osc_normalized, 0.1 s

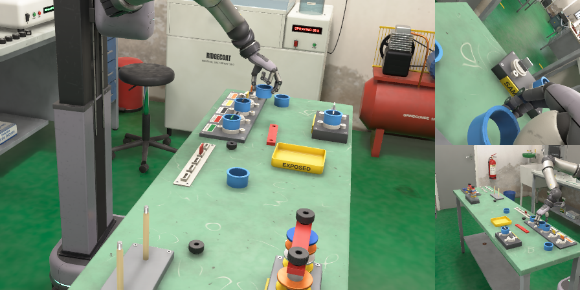R 508 -80 93, 0 0 -100, 100 -8 1, 44, tips 13 10 104, 20 66 105, 5 66 105, -8 36 47. Base. Camera 579 -1645 576, -12 91 -40, 99 16 6

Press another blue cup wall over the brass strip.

[-0.063, 0.063, -0.003, 0.000, 0.000, 0.000, 0.28, 0.000, 0.000, 0.000, 0.000, 0.000, 0.000, 0.000, 0.000, 0.000, 0.000, 0.000, 0.000, 0.000, 0.000, 0.000]
